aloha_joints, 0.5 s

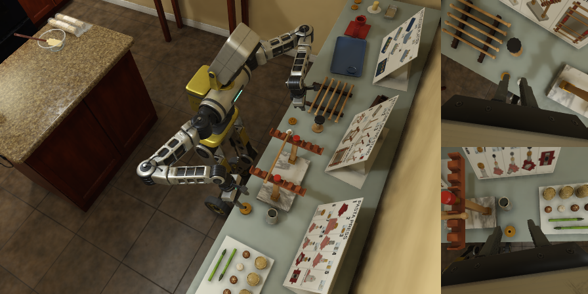R joints 91 108 -82 133 -91 70 16, 338 -389 263, 45 8 -89, 17 -98 0, 55. L joints 105 50 -102 131 -98 95 94, 366 210 233, 21 24 -95, 27 -95 -18, 23. Torso joints 458. Base. Camera 633 -856 1572, -33 42 -84, 87 49 -10
[1.825, 0.878, -1.772, 2.284, -1.702, 1.661, 1.635, 0.21, 1.581, 1.882, -1.429, 2.322, -1.597, 1.225, 0.287, 0.50, 0.458, 0.000, 0.000, 0.000]

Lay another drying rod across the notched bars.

[1.719, 1.202, -1.845, 2.249, -1.916, 1.653, 1.943, 0.21, 1.581, 1.882, -1.429, 2.322, -1.598, 1.225, 0.288, 0.50, 0.458, 0.000, 0.000, 0.000]
